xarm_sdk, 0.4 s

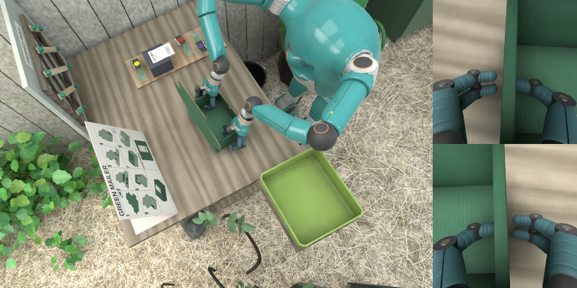R 571 -145 18, 54 0 -84, 1 -100 1, 23, tips 0 -21 129, 12 19 131, -12 19 131. L 576 88 20, 56 0 -83, 0 -100 0, 22, tips 0 20 129, 12 -19 131, -12 -19 130. Base. Camera 794 570 1254, -13 -38 -92, -84 54 -11
right.set_servo_cartesian([571.0, -145.4, 18.4, 179.5, -32.5, 0.7])
right.set_gripper_position(152)
right.move_thumb(0.0, -20.8, 129.3)
right.move_index(11.5, 19.0, 130.9)
right.move_middle(-11.5, 18.9, 130.8)
left.set_servo_cartesian([576.2, 88.4, 20.2, -179.8, -33.8, 0.0])
left.set_gripper_position(150)
left.move_thumb(0.0, 20.5, 129.3)
left.move_index(11.5, -19.2, 130.6)
left.move_middle(-11.5, -18.5, 130.3)
base.move(0.0, 0.0, 0.0)

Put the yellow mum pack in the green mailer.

right.set_servo_cartesian([531.3, -152.5, 112.0, 182.5, -25.1, 0.6])
right.set_gripper_position(285)
right.move_thumb(0.0, -30.5, 129.9)
right.move_index(11.5, 29.2, 131.0)
right.move_middle(-11.5, 29.1, 130.8)
left.set_servo_cartesian([534.5, 94.7, 115.7, -183.8, -26.3, 0.5])
left.set_gripper_position(281)
left.move_thumb(0.0, 30.5, 130.5)
left.move_index(11.5, -28.4, 130.7)
left.move_middle(-11.5, -28.9, 130.7)
base.move(0.1, 0.0, 0.0)
